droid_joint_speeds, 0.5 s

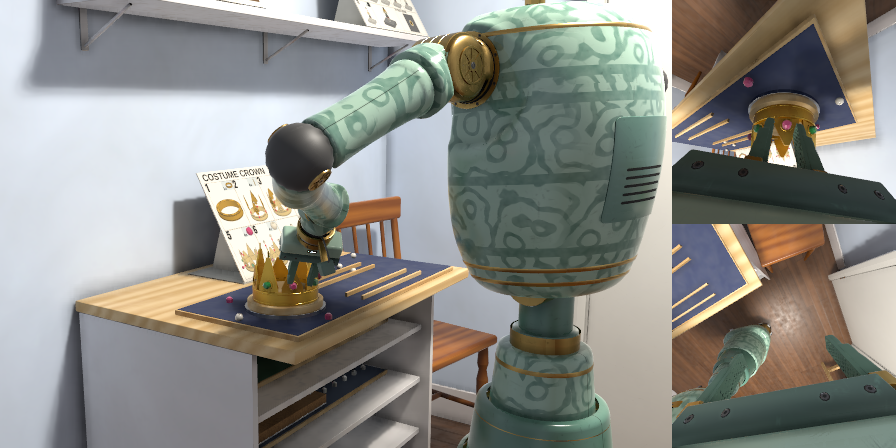R joints 49 86 -24 115 149 -140 82, 351 -447 370, 0 0 -100, 0 -100 0, 110. L joints 1 70 -39 129 30 -50 46, 370 281 101, 58 -22 -78, 52 84 15, 28. Torso joints 371. Base. Camera -686 1143 438, 73 -66 -17, -67 -74 0

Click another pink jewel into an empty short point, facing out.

[0.00, 0.00, 0.00, 0.00, 0.00, 0.00, 0.00, 0.00, 0.35, -0.37, -0.41, 0.18, 0.06, -1.25, -0.74, 0.75, 0.000, 0.000, 0.000, 0.000]
